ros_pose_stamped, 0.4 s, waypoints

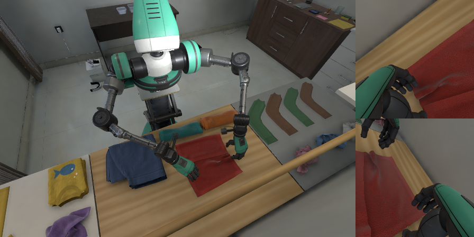R 628 -20 879, 10 15 -98, 70 69 18, 49, tips 15 15 125, 21 79 125, 4 78 125, -12 79 122, -28 81 109. L 604 239 883, -25 -11 -96, -97 -4 26, 48, tips 15 -15 124, 21 -78 125, 4 -79 126, -12 -79 121, -28 -81 110. Base. Camera 894 -192 1738, -57 22 -80, 35 94 1
right_pose: {position: {x: 0.6283, y: -0.0201, z: 0.8795}, orientation: {x: 0.385, y: 0.919, z: 0.089, w: 0.017}}
right_gripper: {position: 0.0486}
right_thumb: {thumb_x: 0.0151, thumb_y: 0.0150, thumb_z: 0.1246}
right_index: {index_x: 0.0209, index_y: 0.0785, index_z: 0.1249}
right_middle: {middle_x: 0.0038, middle_y: 0.0785, middle_z: 0.1250}
right_ring: {ring_x: -0.0124, ring_y: 0.0786, ring_z: 0.1218}
right_little: {little_x: -0.0276, little_y: 0.0809, little_z: 0.1092}
left_pose: {position: {x: 0.6036, y: 0.2388, z: 0.8829}, orientation: {x: 0.720, y: -0.680, z: -0.055, w: 0.125}}
left_gripper: {position: 0.0483}
left_thumb: {thumb_x: 0.0148, thumb_y: -0.0153, thumb_z: 0.1244}
left_index: {index_x: 0.0213, index_y: -0.0784, index_z: 0.1251}
left_middle: {middle_x: 0.0042, middle_y: -0.0789, middle_z: 0.1256}
left_ring: {ring_x: -0.0122, ring_y: -0.0791, ring_z: 0.1211}
left_little: {little_x: -0.0276, little_y: -0.0807, little_z: 0.1095}
base: {forward: 0.0000, left: 0.0000, turn_left: 0.000}

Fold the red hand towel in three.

right_pose: {position: {x: 0.6281, y: -0.0200, z: 0.8795}, orientation: {x: 0.385, y: 0.919, z: 0.089, w: 0.017}}
right_gripper: {position: 0.0488}
right_thumb: {thumb_x: 0.0149, thumb_y: 0.0141, thumb_z: 0.1245}
right_index: {index_x: 0.0208, index_y: 0.0783, index_z: 0.1249}
right_middle: {middle_x: 0.0039, middle_y: 0.0791, middle_z: 0.1248}
right_ring: {ring_x: -0.0124, ring_y: 0.0786, ring_z: 0.1217}
right_little: {little_x: -0.0275, little_y: 0.0813, little_z: 0.1091}
left_pose: {position: {x: 0.6034, y: 0.2386, z: 0.8829}, orientation: {x: 0.720, y: -0.680, z: -0.055, w: 0.125}}
left_gripper: {position: 0.0482}
left_thumb: {thumb_x: 0.0151, thumb_y: -0.0146, thumb_z: 0.1244}
left_index: {index_x: 0.0214, index_y: -0.0782, index_z: 0.1251}
left_middle: {middle_x: 0.0042, middle_y: -0.0793, middle_z: 0.1255}
left_ring: {ring_x: -0.0122, ring_y: -0.0793, ring_z: 0.1211}
left_little: {little_x: -0.0276, little_y: -0.0808, little_z: 0.1095}
base: {forward: 0.0127, left: -0.0111, turn_left: -0.011}
